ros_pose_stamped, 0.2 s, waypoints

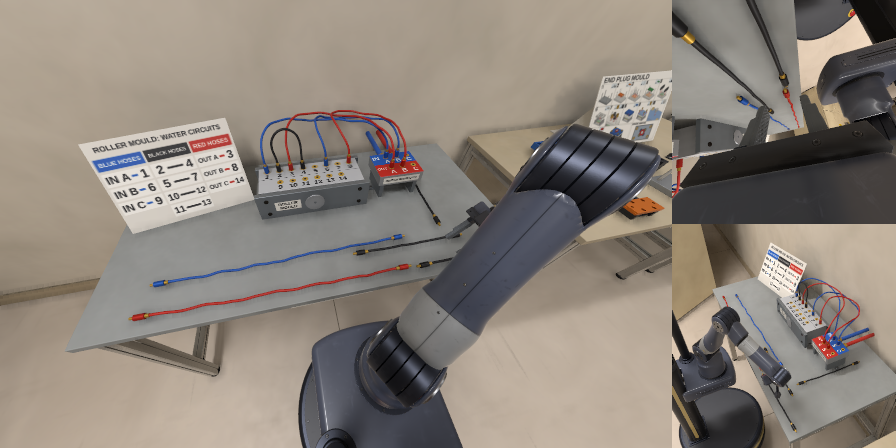R 305 -271 896, -3 69 -73, -100 -4 0, 46. Base. Head -11 50. Camera 15 136 1425, 62 -13 -77, -20 -98 0
pose: {position: {x: 0.3045, y: -0.2708, z: 0.8963}, orientation: {x: -0.671, y: 0.643, z: 0.266, w: 0.256}}
gripper: {position: 0.0464}
base: {forward: 0.0000, left: 0.0000, turn_left: 0.000}
head: {pan: -0.200, tilt: 0.881}

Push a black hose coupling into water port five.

pose: {position: {x: 0.2991, y: -0.2788, z: 0.8755}, orientation: {x: -0.655, y: 0.652, z: 0.272, w: 0.268}}
